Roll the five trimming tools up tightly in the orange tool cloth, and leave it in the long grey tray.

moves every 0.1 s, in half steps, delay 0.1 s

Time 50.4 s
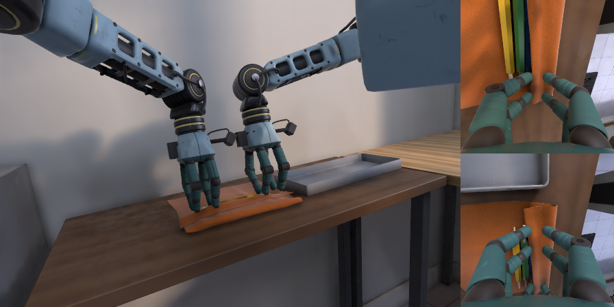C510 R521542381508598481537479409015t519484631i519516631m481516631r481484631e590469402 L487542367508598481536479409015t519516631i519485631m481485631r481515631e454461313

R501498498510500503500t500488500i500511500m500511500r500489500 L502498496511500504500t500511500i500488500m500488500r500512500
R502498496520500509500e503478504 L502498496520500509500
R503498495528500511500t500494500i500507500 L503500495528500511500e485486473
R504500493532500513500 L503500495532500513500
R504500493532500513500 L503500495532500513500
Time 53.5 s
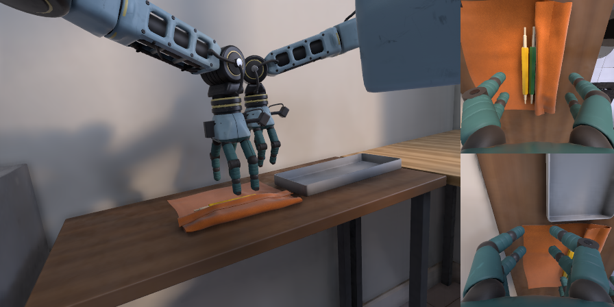C510 R521534415500600500537500407037t519473631i519526631m481527631r481473631e595462404 L503535376500600500537500407091t519553631i519446631m481446632r481554631e458455319

L503504495t500488500i500511500m500510500r500489500
L503504495t500488500i500511500m500511500r500489500
L504504493502500501500t500488500i500511500m500511500r500489500
L502504492t500488500i500512500m500511500r500488500
L502504492t500488500i500512500m500511500r500488500
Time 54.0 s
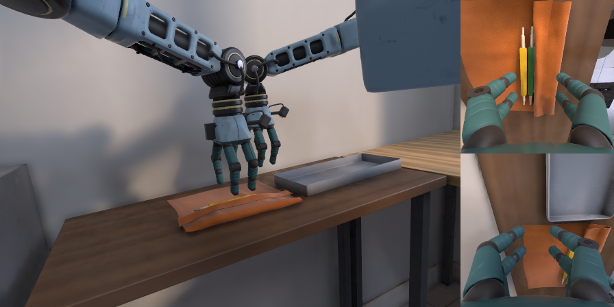C510 R521534415500600500537500407037t519473631i519526631m481527631r481473631e595462404 L503536376500600500537500407057t519535631i519462631m481461632r481538631e458456319

L501504494t500488500i500512500m500512500r500488500
L503504495t500487500i500512500m500513500r500487500
L503504495t500494500i500513500m500513500r500487500
L503504495t500494500i500508500m500512500r500494500
L501504494502500501500i500506500m500507500r500494500
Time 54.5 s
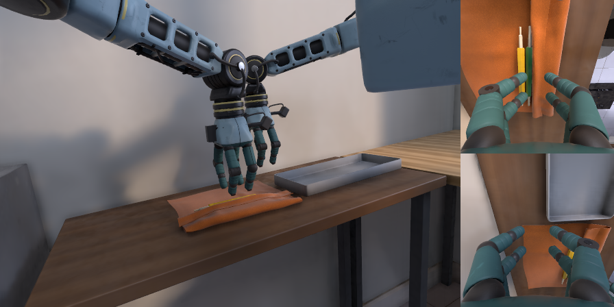C510 R521534415500600500537500407037t519473631i519526631m481527631r481473631e595462404 L504537375500600501537501407022t519517631i519479631m481478632r481520632e458456319

L501504494t500497499i500503499m500504499r500496499
L504504493t500494498i500509497m500508497r500490497
L504504493t500499500i500502500m500502500r500498500
hold
L503504495m500498501
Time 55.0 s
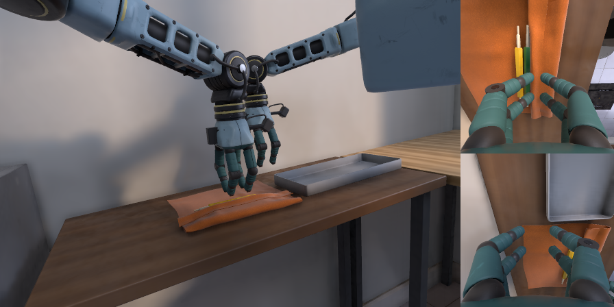C510 R521534415500600500537500407037t519473631i519526631m481527631r481473631e595462404 L504538374499600502537502407007t519512630i519488630m481488630r481511630e458456318

L503504495
L503504495t500501500r500501500
L503504495502500501500
L503504495
L501504494
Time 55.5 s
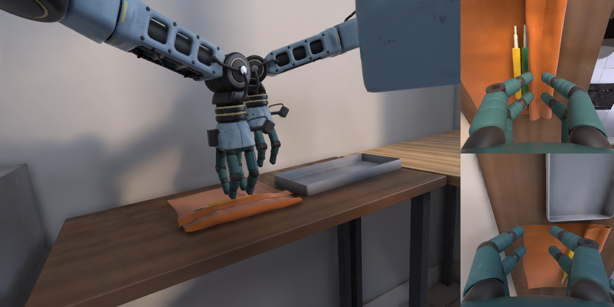C510 R521534415500600500537500407037t519473631i519526631m481527631r481473631e595462404 L504539373499600502537502407011t519514631i519486631m481486631r481514631e458457318

L502504492
hold
L504504493
hold
L503504495502500501500
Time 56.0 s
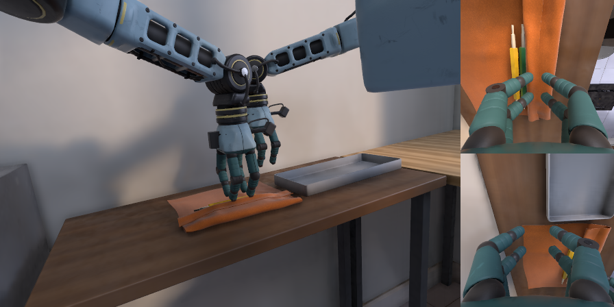C510 R521534415500600500537500407037t519473631i519526631m481527631r481473631e595462404 L505540372499600502537503407012t519514631i519486631m481486631r481514631e457457318

L503504495
L501504494
L501506494
L503514495
L502522496
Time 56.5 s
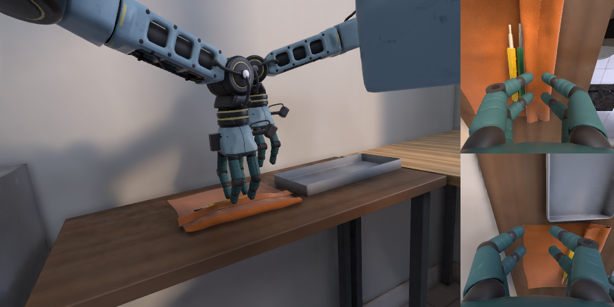C510 R521534415500600500537500407037t519473631i519526631m481527631r481473631e595462404 L505541371499600503537503407012t519514631i519486631m481486631r481514631e457457318

L502520496
L501512498
hold
hold
hold
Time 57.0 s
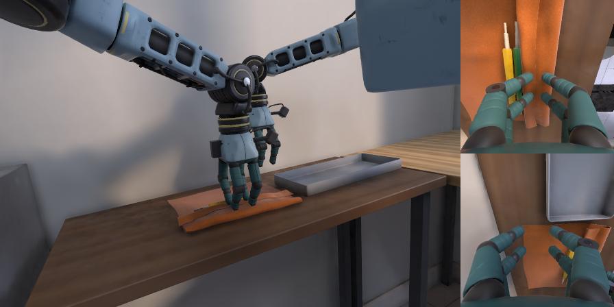C510 R521534415500600500537500407037t519473631i519526631m481527631r481473631e595462404 L505544371499600503537503407012t519514631i519486631m481486631r481514631e457459318

hold
hold
hold
hold
hold
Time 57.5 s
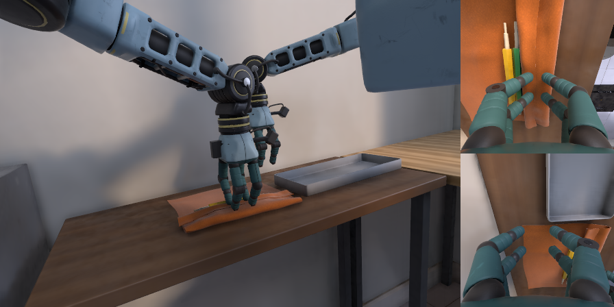C510 R521534415500600500537500407037t519473631i519526631m481527631r481473631e595462404 L505544371499600503537503407012t519514631i519486631m481486631r481514631e457459318

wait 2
L501500498
L501502498
hold
Lt500503500i500497500m500497500r500503500
L500502500i500496500
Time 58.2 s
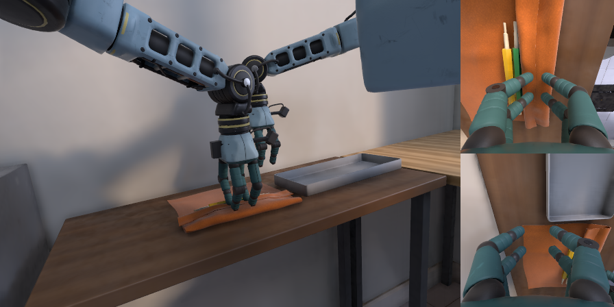C510 R521534415500600500537500407037t519473631i519526631m481527631r481473631e595462404 L505544371499600503537503407011t519514631i519486631m481486631r481514631e457459318

L500502504t500506500i500493500m500495500r500505500
L499500506t500504500
L499500506t500505500i500491500m500493500r500506500
L497500505m500493500r500504500
L497500505t500504500i500491500m500492500r500505500
